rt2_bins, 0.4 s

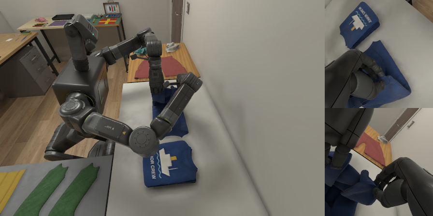R 533 -8 177, 0 30 -95, 0 95 30, 2, tips 15 41 122, 21 58 124, 4 59 124, -12 54 122, -28 57 110. L 390 -7 178, 0 31 -95, 0 95 31, 2, tips 15 -41 122, 21 -57 125, 4 -58 124, -12 -54 122, -28 -56 109. Base. Camera 403 -666 709, 3 70 -72, 100 -7 -2

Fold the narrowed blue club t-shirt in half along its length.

0 129 98 111 141 128 128 255 128 128 128 128 128 128 128 128 128 128 128 128 128 128 128 129 98 111 140 128 128 255 128 128 128 128 128 128 128 128 128 128 128 128 128 128 128 128 128 128
